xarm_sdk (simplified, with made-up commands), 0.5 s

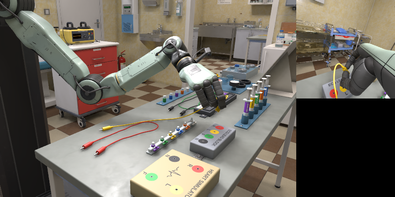R 740 314 106, 49 13 -86, 69 -67 29, 0, tips 22 44 128, 24 70 131, 8 54 75, -14 52 67. Base. Camera 1053 -318 375, -66 68 -33, 72 70 1
arm.set_servo_cartesian([740.1, 314.3, 105.9, 161.6, -24.7, 53.9])
arm.set_gripper_position(0)
arm.move_thumb(22.1, 43.7, 128.3)
arm.move_index(24.1, 70.3, 130.9)
arm.move_middle(8.2, 53.7, 75.1)
arm.move_ring(-13.6, 52.2, 67.1)
base.move(0.0, 0.0, 0.0)

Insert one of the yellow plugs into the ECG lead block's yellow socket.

arm.set_servo_cartesian([732.8, 308.4, 102.9, 171.5, -48.6, 28.4])
arm.set_gripper_position(4)
arm.move_thumb(23.9, 54.4, 122.9)
arm.move_index(26.2, 59.2, 124.6)
arm.move_middle(8.2, 53.5, 75.7)
arm.move_ring(-13.6, 51.5, 66.8)
base.move(-0.1, 0.0, 0.0)
